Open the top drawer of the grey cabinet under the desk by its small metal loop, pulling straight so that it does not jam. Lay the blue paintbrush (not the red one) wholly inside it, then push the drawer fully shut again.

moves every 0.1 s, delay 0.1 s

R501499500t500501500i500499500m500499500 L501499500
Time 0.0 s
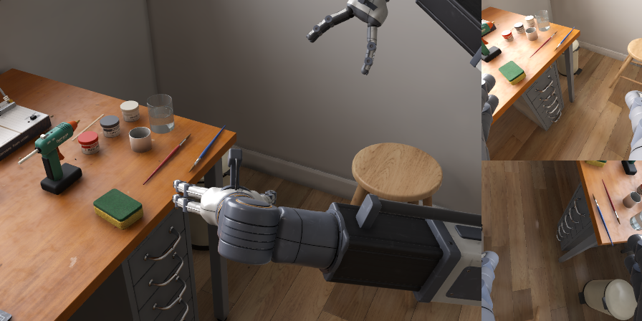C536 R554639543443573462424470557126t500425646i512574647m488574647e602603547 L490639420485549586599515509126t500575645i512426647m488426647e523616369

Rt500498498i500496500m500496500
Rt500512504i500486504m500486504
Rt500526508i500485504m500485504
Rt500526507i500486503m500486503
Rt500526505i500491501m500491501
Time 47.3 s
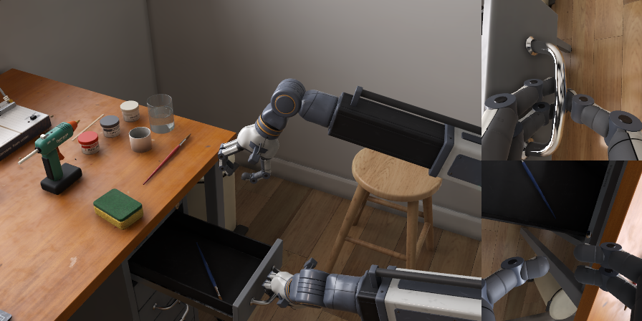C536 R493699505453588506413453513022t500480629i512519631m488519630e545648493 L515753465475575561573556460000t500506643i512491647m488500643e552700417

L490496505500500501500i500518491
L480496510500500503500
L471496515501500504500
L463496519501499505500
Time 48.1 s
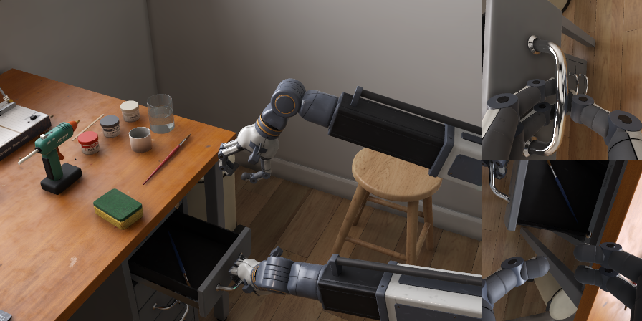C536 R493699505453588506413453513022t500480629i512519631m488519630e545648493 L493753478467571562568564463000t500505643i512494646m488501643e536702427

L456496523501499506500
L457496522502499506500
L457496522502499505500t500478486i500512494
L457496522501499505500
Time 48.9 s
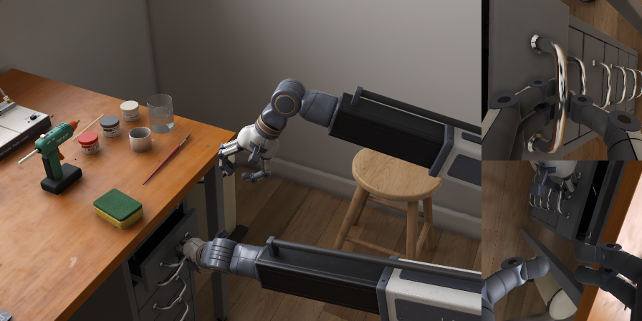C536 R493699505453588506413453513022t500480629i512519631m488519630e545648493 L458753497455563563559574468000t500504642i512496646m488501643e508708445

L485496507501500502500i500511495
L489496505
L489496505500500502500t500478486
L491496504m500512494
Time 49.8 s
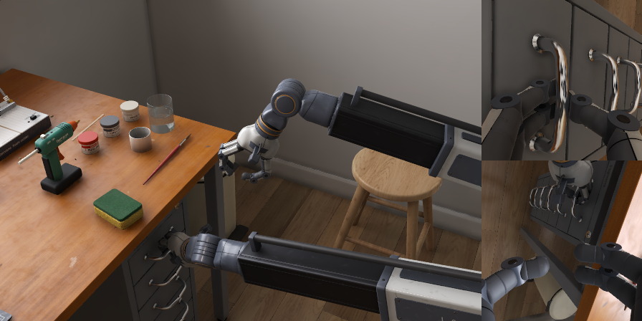C536 R493699505453588506413453513022t500480629i512519631m488519630e546648493 L448753502452561563556577469000t500504642i512498645m488501643e499710450

Lt500484491i500512493m500510495
Lt500494497i500504498m500503498
L500494499t500501500i500498501m500499500
Lt500501500i500497501m500498500
L501495500t500501499i500496500m500497500
Lt500501498i500495500m500495500
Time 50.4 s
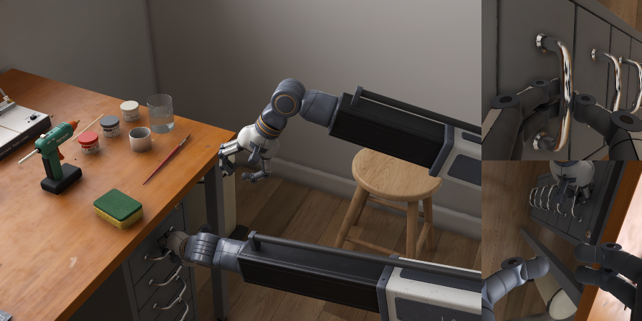C536 R493698505453588506413453513022t500480629i512519631m488519630e545648493 L448752502452560563556577469000t500509644i512497646m488500643e499709450

L502497499t500511500i500484501m500484502
L506493494t500518500i500481501m500479503
L511488487t500520501
L516481478499500498500t500508501i500491500m500490501
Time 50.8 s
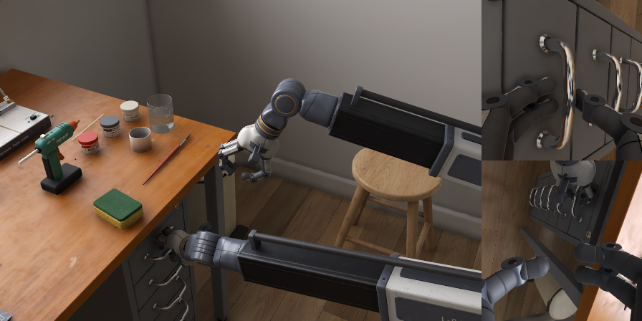C536 R493699505453588506413453513022t500480629i512519631m488519630e545648493 L449751501452561563556577469018t500520644i512484646m488486645e500708450

L520476469499500497500t500499501m500495501
L524473462498500496500
L525472458497500495500
L524473457496500494500m500499500
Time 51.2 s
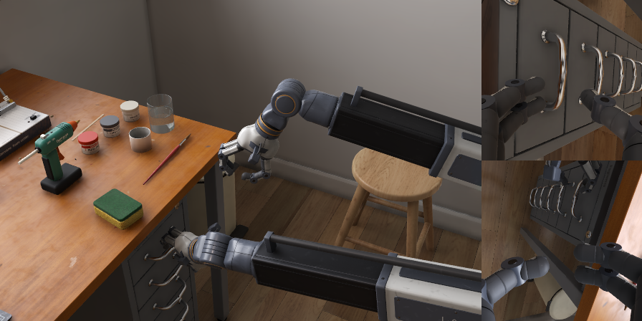C536 R494699505453588506413453513022t500480629i512519631m488519630e545649493 L456742489454563562559574468034t500527645i512475646m488476647e507699439

L522474460497500494500
L517480470498500495500
L511487480498500497500
L506493491
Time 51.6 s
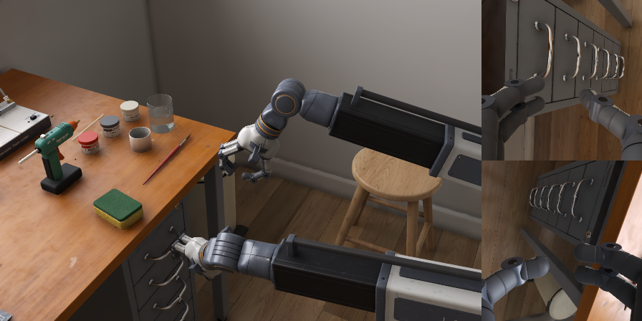C536 R494699505453588506413453513022t500480629i512519631m488519630e545649493 L466732472459570559565568465034t500526646i512475646m488475647e514686425

L502496497
hold
hold
hold
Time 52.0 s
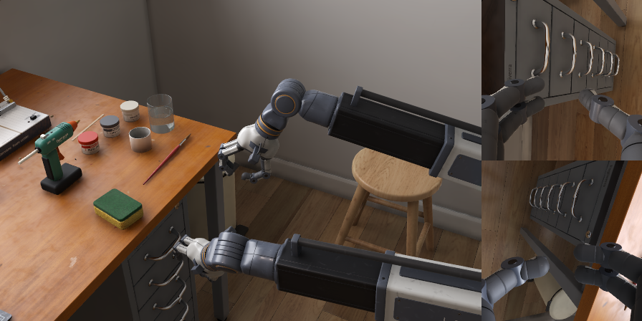C536 R493699505453588506413453513022t500480629i512519631m488519630e545649493 L466731470460570559565567464034t500526646i512475646m488475647e514685424

hold
hold
L502499500
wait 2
L500498500
hold
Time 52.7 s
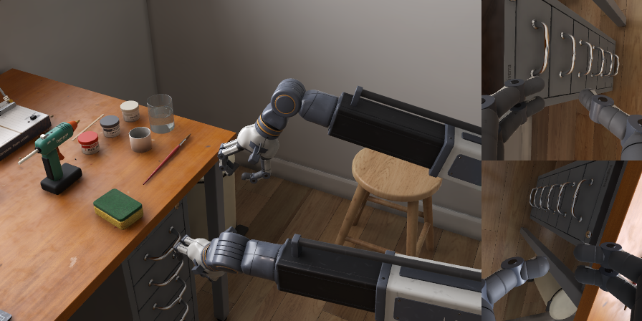C536 R493699505453588506413453513022t500480629i512519631m488519630e545648493 L467731470460570559565567464034t500526646i512475646m488475647e515686424

hold
L501498500
hold
hold
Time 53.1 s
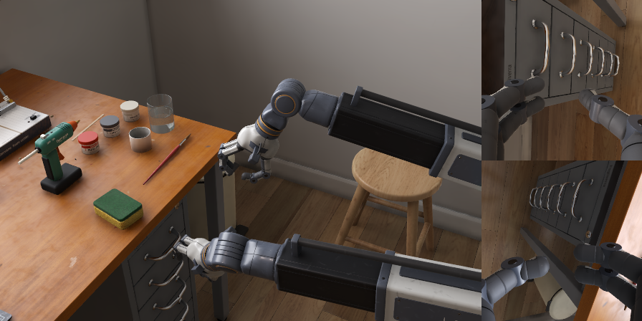C536 R493699505453588506413453513022t500480629i512519631m488519630e545648493 L467731470460570559565567464034t500526646i512475646m488475647e515685425

hold
hold
hold
hold
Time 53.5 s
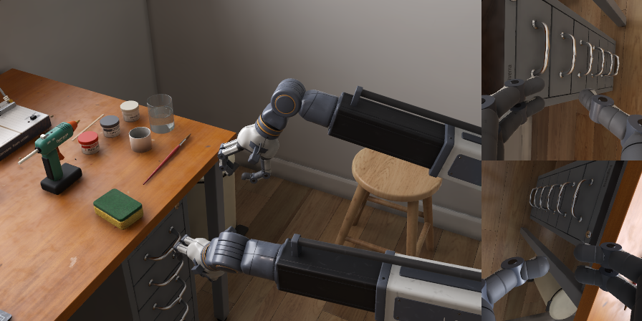C536 R493699505453588506413453513022t500480629i512519631m488519630e545648493 L467731470460570559565567464034t500526646i512475646m488475647e515685425

done
